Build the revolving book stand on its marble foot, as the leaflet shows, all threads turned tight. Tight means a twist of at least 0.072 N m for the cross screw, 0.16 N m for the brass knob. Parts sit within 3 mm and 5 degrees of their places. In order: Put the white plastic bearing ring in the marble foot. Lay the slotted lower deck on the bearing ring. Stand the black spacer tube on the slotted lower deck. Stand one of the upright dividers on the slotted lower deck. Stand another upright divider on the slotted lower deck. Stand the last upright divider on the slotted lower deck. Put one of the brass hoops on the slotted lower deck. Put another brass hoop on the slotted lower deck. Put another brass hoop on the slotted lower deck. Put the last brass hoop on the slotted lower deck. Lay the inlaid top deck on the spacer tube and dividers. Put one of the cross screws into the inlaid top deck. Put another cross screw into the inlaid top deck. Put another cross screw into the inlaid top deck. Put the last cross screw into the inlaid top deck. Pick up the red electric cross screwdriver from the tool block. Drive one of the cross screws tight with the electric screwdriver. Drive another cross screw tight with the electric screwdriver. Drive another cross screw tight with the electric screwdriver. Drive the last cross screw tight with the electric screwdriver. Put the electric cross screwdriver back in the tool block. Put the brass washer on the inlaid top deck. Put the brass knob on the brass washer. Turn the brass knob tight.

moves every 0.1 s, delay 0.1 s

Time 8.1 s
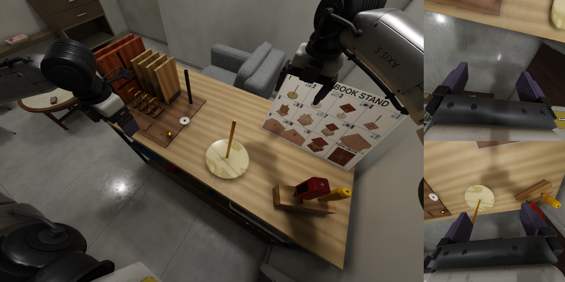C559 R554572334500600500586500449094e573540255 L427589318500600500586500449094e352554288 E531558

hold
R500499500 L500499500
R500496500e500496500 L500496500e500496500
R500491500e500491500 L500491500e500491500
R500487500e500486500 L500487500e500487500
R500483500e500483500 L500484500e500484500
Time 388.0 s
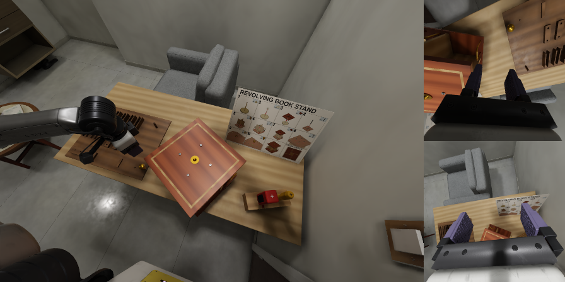C563 R530511354519577561595500470094e558509261 L430621304500600500425500566045e356564272 E517563

L484524502500471500500
L485525502500471500500
L486527502500471500500
L486528501500471500500
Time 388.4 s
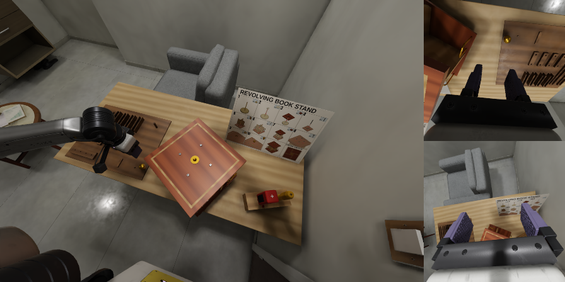C563 R530511354519577561595500470094e558509261 L423632305500600500404500527045e353567267 E517563

L486528501500471500500
L486530500500471500500
L487531500500471500500e499503499
L487533500500471500500e501502502
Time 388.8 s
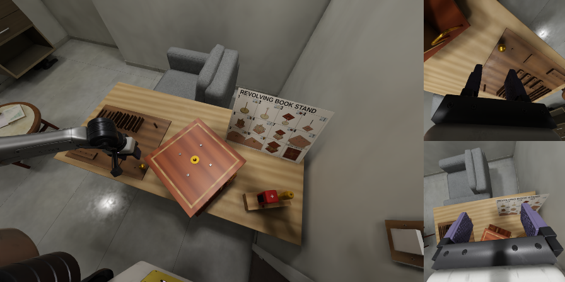C563 R530511354519577561595500470094e558508261 L417646305500600499401500483045e352569266 E517563

L488535501501471500500
L490535500501473501500
L494522499500483501500
L498507500
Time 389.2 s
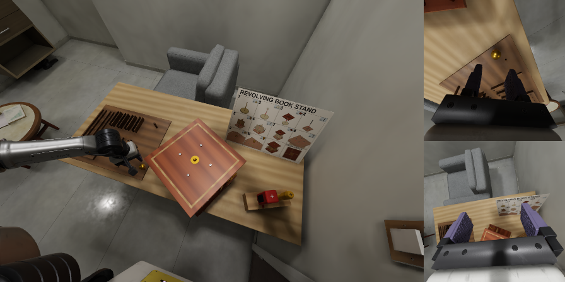C563 R530511354519577561595500470094e559509261 L413659305499600500414499449045e354571268 E517563

hold
hold
L498514500500492500500
L496528500500485500500
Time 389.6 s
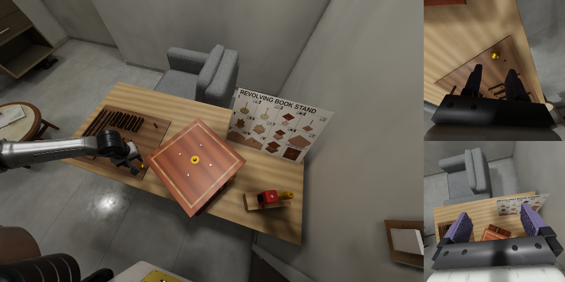C563 R530511354519577561595500470094e559509261 L412662305500600500417499444045e354572269 E517563

L497528500500486500500
L499520500500490499500
L499510500
L499503500
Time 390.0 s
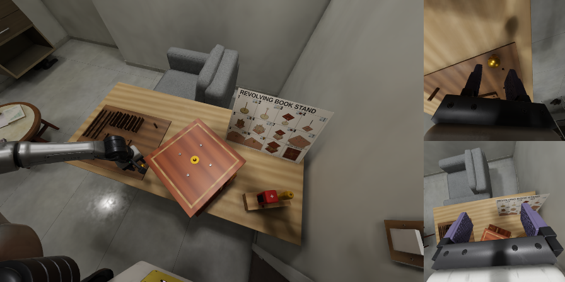C563 R530511354519577561595500470094e559509261 L411671305500600499426500432045e356574272 E517563

hold
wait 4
L500511500501499501500
L499521501
L500526501
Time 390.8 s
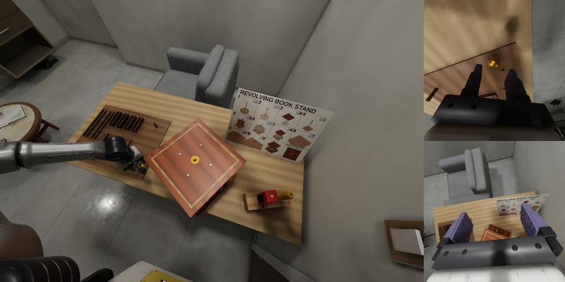C563 R530511354519577561595500470094e559509261 L411674305499600500427500432045e358576274 E517563

L500526501e507514508
L500522500
L500517499
L500509501
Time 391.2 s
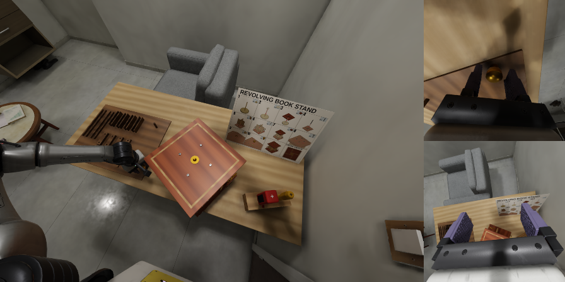C563 R530511354519577561595500470094e558509261 L411684305499600500427500432045e361581277 E517563

L500503501
hold
L500500500500500500460
L500500500500500500460
L500500500500500500460
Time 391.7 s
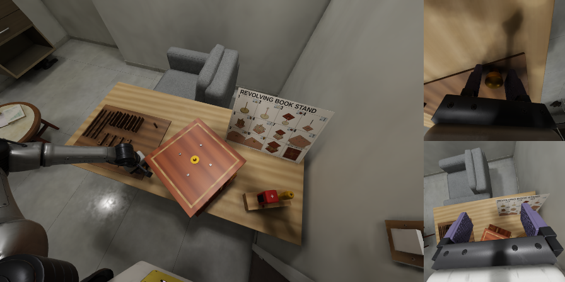C563 R530510354519577561595500470094e558509261 L411685306499600500427500432045e361581278 E517563

hold
L500500500500500500460
hold
hold
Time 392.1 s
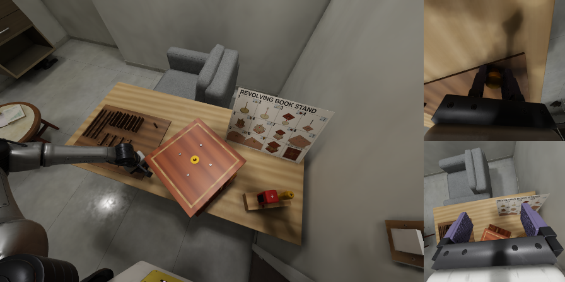C563 R530510354519577561595500470094e558509261 L411685305499600500427500432031e361581278 E517563

hold
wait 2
L500485500
L500469500
L502454500
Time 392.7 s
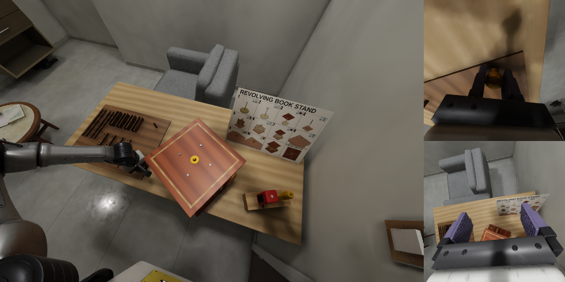C563 R530510354519577561595500470094e558509261 L411679306499600501427500432030e358578275 E517563

L506445499
L512440499
L517439499
L523440499
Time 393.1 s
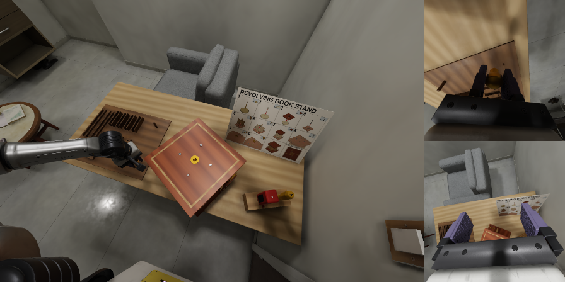C563 R530511354519577561595500470094e558509261 L416654305499600501427500432030e353572267 E517563

L527442498
L531443497e505488513
L534444496499500499500e511486520
L538447496e518485526
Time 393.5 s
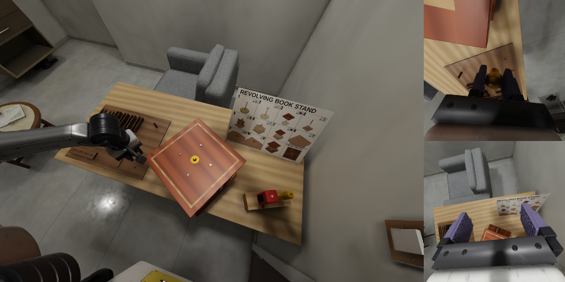C563 R530511354519577561595500470094e559508261 L429629304500600501427500432030e355567271 E517563

L542451495
L546455493
L550460492
L555466491e545476544
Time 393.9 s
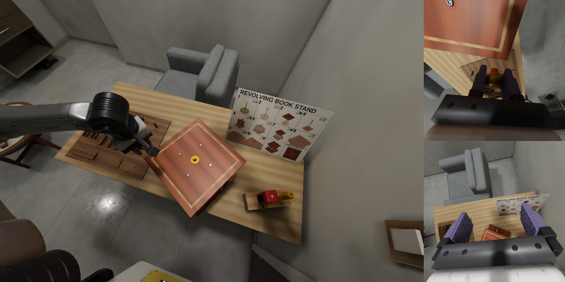C563 R530511354519577561595500470094e558509261 L448609301500600500427500432030e368560287 E517563

L558474491
L560486490
L560498489
L551511489e556496528
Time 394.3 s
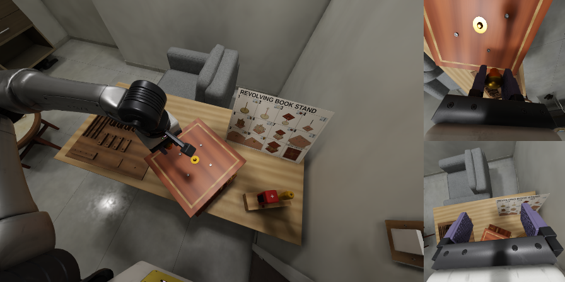C563 R530511354519577561595500470094e558509261 L474602296500600500427500432030e393552305 E517563

L539521492
L523523495
L510520498
L503512500
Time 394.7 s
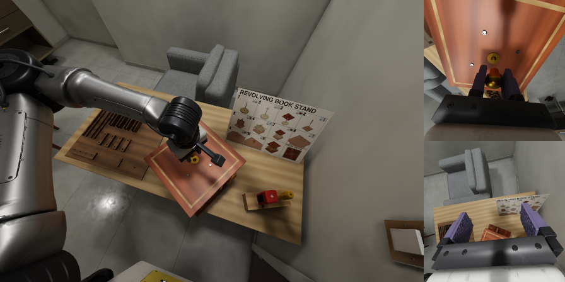C563 R530511354519577561595500470094e558509261 L485611294500600500427500432030e406555311 E517563

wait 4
L500500500
hold
hold
L500501500
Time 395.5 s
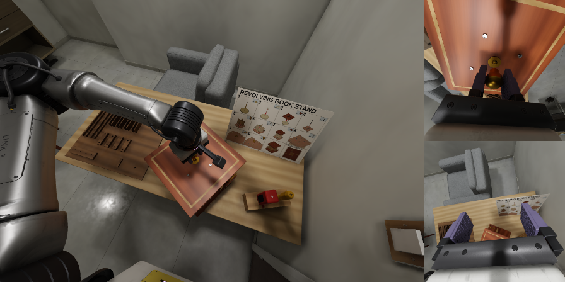C563 R530511354519577561595500470094e558509261 L485612294500600500427500432030e406556311 E517563

L500503500
L500505500
L500505499
L500505499
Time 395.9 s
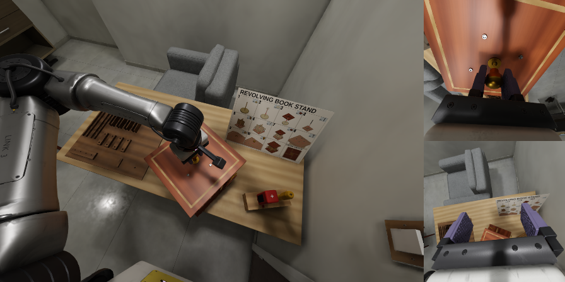C563 R530511354519577561595500470094e558509261 L485614294500600500427500432030e406557311 E517563

L501506500
L501506500
L500505500
L500505500
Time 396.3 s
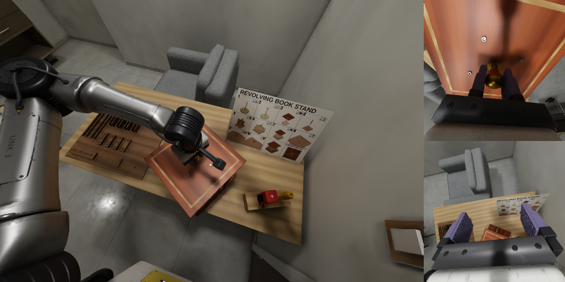C563 R530511354519577561595500470094e558509261 L486616294500600500427500432030e407559312 E517563

L500505500
L500505500
hold
hold
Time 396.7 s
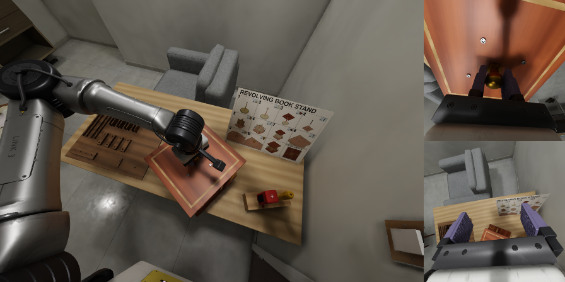C563 R530511354519577561595500470094e558509261 L486618294500600500427500432030e407560312 E517563

L500500500
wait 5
L500500500500516500500
L500500500500532500500
L500500500500543500500
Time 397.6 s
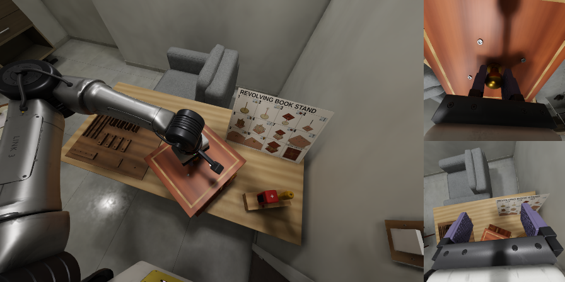C563 R530511354519577561595500470094e558509261 L486618294500600500413500451030e407560312 E517563

L500500500500549500500e500498500
L500500500500553500500
L500500500500553500500
L500500500501553500500e500498500
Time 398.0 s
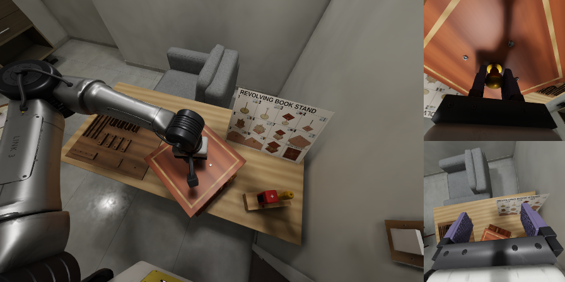C563 R530511354519577561595500470094e559509261 L486618294500600500403500525030e407560312 E517563

L500500500501553500500
L501500500500553500500
L501500500500553500500e501499500
L501500500500554500500
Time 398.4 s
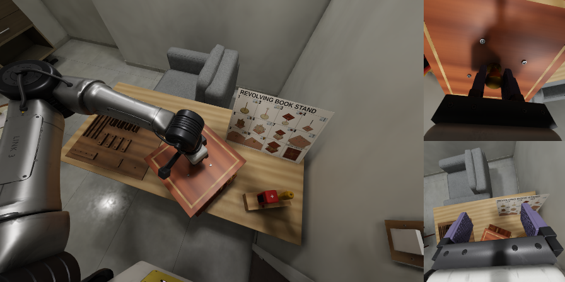C563 R530511354519577561595500470094e559509261 L485618294500600500450500587030e407560312 E517563

L501500500500553500500
L501500500501553500500e502498500
L501500500501553500500
L501500500500553500500
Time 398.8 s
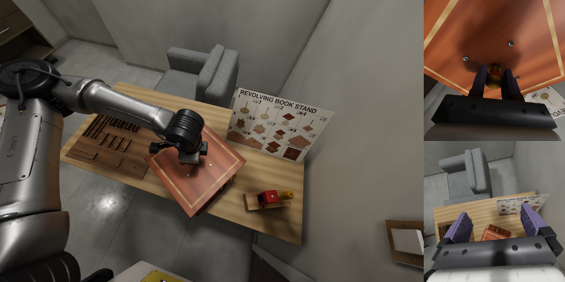C563 R530511354519577561595500470094e558509261 L485618294500600500528500596030e407559312 E517563

L501500500500553500500e502497500
L501500499501553500500
L501500499500553500500
L501500499500554500500
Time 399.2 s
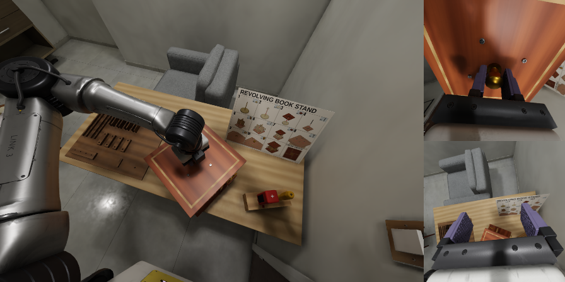C563 R527513353520577561595500469094e554511259 L482621293500600500589500546030e404561311 E517563

L501500499500554500500e501498500
L501500499500553500500
L500500499500553500500
L500500499500553500500e500498500
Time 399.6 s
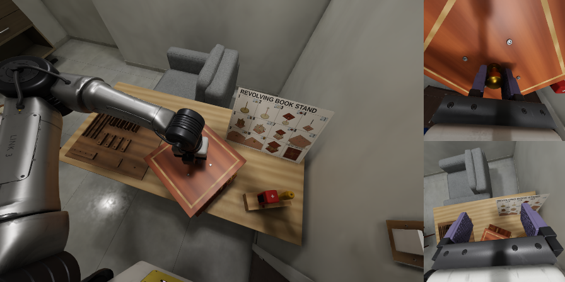C563 R527513353520577561595500469094e554511259 L482620293500600500595500469030e404561311 E517563

L500500499500553500500
L500500499500553500500
L500500499500553500500e500499500
L500500499500547500500
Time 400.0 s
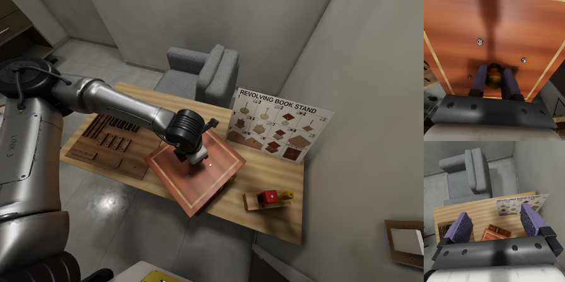C563 R530511354519577561595500470094e558509261 L486618294500600500544500410030e407558312 E517563

L500500499500538500510
L500500499500522500508
hold
L500500500500501500500
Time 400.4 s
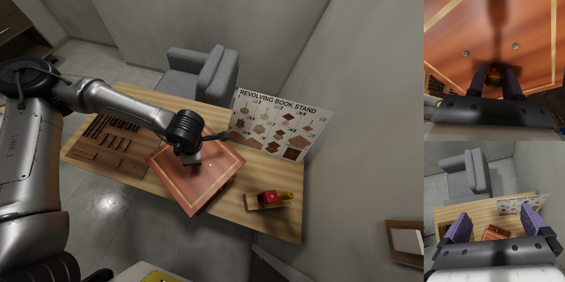C563 R530511354519577561595500470094e558509261 L486618293500600500510500400040e407558312 E517563

hold
hold
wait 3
L500500500500485500500
L500500500500469500500e500498500
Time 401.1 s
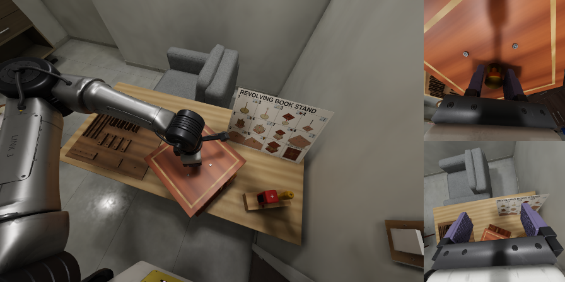C563 R530511354519577561595500470094e558509261 L486618294500600500512500401038e407559312 E517563

L500500500500458500500
L500500500500452500500
L500500500500449500500e500500500
L500500500500449500500
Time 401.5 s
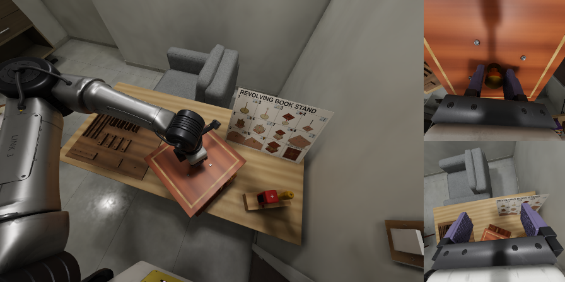C563 R530511354519577561595500470094e558509261 L486618294500600500570500429038e407558312 E517563

L500500500500449500500
L500500500500448500500e500499500
L500500500500448500500
L500500500500449500500
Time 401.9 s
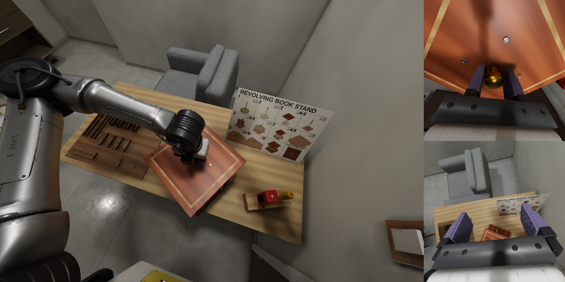C564 R527513353520577561595500469094e554512259 L482621293500600500600500498038e404561311 E517563

L500500500500449499500
L500500500500449499500e498500500
L500500500500449500500
L500500500500449500500
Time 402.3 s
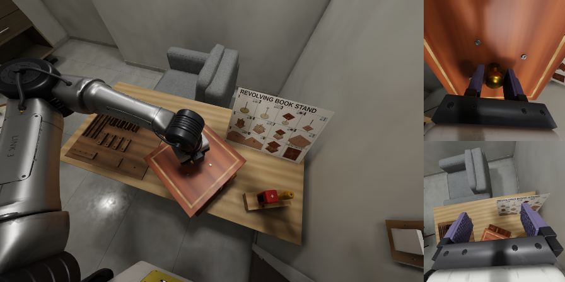C564 R527513353520577561595500469094e555510259 L482621293500600500573500568038e404561311 E517563

L500501500500449500500e499500500
L499500500500449500500
L500499500500448500500
L500499500500448500500e500500500
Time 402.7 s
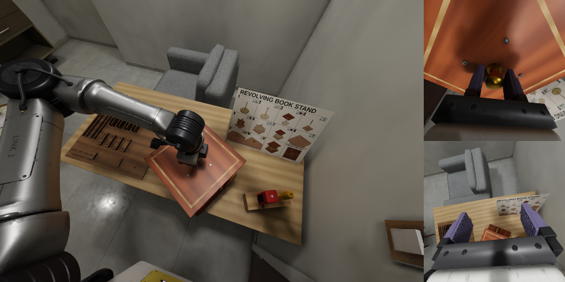C563 R530511354519577561595500470094e558509261 L485618294500600500504500600038e407560312 E517563

L500500500500449500500
L500500500500449499500
L500500500500449499500e501500499
L500501500499449500500
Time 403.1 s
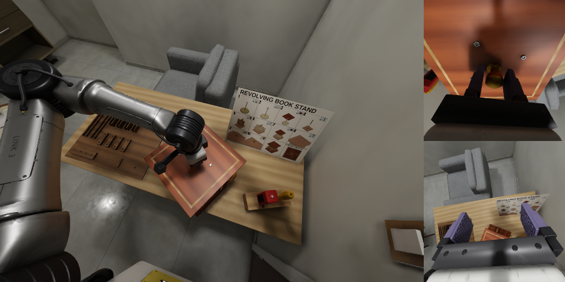C563 R530511354519577561595500470094e558509261 L486618294500600500433500574038e407560312 E517563

L500500500499449500500
L500500500500449500500e502499500
L500500500500449500500
L500500500500450500500
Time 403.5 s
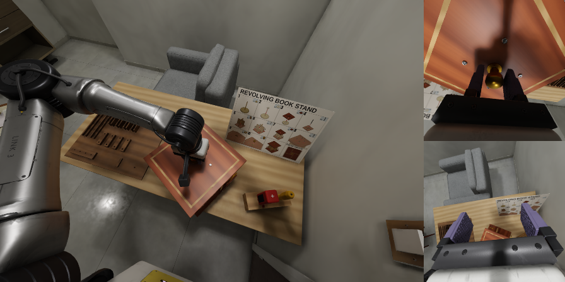C564 R527513353520577561595500469094e554511259 L482620293500600500400500507038e403562311 E517563

L500500500500455500500
L500500500500463500491
L500500500500478500500e501498500
hold
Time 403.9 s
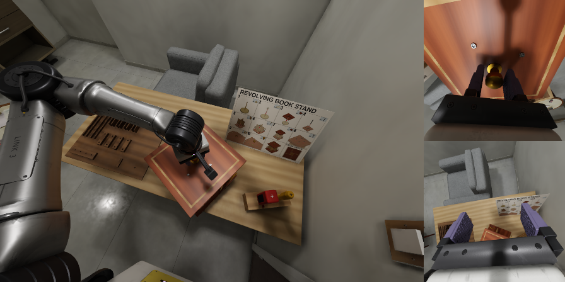C563 R530511354519577561595500470094e558508261 L486618294500600500415500448038e407560312 E517563

hold
hold
L500500500500500500491
hold
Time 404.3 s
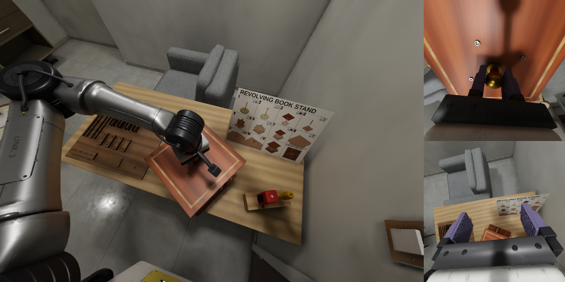C563 R530511354519577561595500470094e559509261 L486618294500600500416500446031e407560312 E517563

hold
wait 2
L500500500500515500500
L500500500500531500500
L500500500500542500500
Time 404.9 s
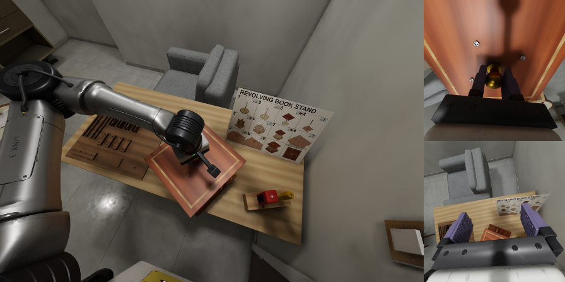C563 R530511354519577561595500470094e559509261 L486618294500600500409500459030e407560312 E517563

L500500500500548500500e500498500
L500500500500550500500
L500501500500552500500
L500501500500552500500e500498500
